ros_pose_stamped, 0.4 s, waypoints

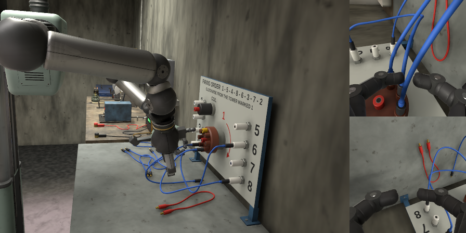R 443 -427 257, 21 34 -92, -1 94 35, 24, tips 0 -22 129, 23 100 131, 0 20 130, -23 100 131. L 618 -69 170, 32 -86 -41, -3 42 -91, 10, tips 0 16 129, 23 -103 129, 0 -12 130, -23 -103 129. Base. Camera 224 -1206 602, 28 93 -23, 96 -27 6
right_pose: {position: {x: 0.4434, y: -0.4271, z: 0.2574}, orientation: {x: 0.014, y: 0.979, z: 0.177, w: 0.105}}
right_gripper: {position: 0.0236}
right_thumb: {thumb_x: 0.0000, thumb_y: -0.0216, thumb_z: 0.1286}
right_index: {index_x: 0.0230, index_y: 0.1003, index_z: 0.1312}
right_middle: {middle_x: 0.0000, middle_y: 0.0197, middle_z: 0.1304}
right_ring: {ring_x: -0.0230, ring_y: 0.1004, ring_z: 0.1312}
left_pose: {position: {x: 0.6183, y: -0.0693, z: 0.1696}, orientation: {x: -0.100, y: 0.833, z: -0.530, w: 0.126}}
left_gripper: {position: 0.0101}
left_thumb: {thumb_x: 0.0000, thumb_y: 0.0160, thumb_z: 0.1291}
left_index: {index_x: 0.0230, index_y: -0.1030, index_z: 0.1287}
left_middle: {middle_x: 0.0000, middle_y: -0.0118, middle_z: 0.1305}
left_ring: {ring_x: -0.0230, ring_y: -0.1028, ring_z: 0.1291}
base: {forward: 0.0000, left: 0.0000, turn_left: 0.000}

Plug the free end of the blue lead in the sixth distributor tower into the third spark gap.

right_pose: {position: {x: 0.4435, y: -0.4273, z: 0.2572}, orientation: {x: 0.014, y: 0.979, z: 0.177, w: 0.105}}
right_gripper: {position: 0.0237}
right_thumb: {thumb_x: 0.0000, thumb_y: -0.0218, thumb_z: 0.1285}
right_index: {index_x: 0.0230, index_y: 0.1029, index_z: 0.1288}
right_middle: {middle_x: 0.0000, middle_y: 0.0196, middle_z: 0.1305}
right_ring: {ring_x: -0.0230, ring_y: 0.1034, ring_z: 0.1284}
left_pose: {position: {x: 0.6184, y: -0.0694, z: 0.1695}, orientation: {x: -0.100, y: 0.833, z: -0.530, w: 0.126}}
left_gripper: {position: 0.0000}
left_thumb: {thumb_x: 0.0000, thumb_y: 0.0101, thumb_z: 0.1293}
left_index: {index_x: 0.0230, index_y: -0.1033, index_z: 0.1285}
left_middle: {middle_x: 0.0000, middle_y: -0.0045, middle_z: 0.1305}
left_ring: {ring_x: -0.0230, ring_y: -0.1030, ring_z: 0.1286}
base: {forward: -0.0001, left: 0.0000, turn_left: 0.000}
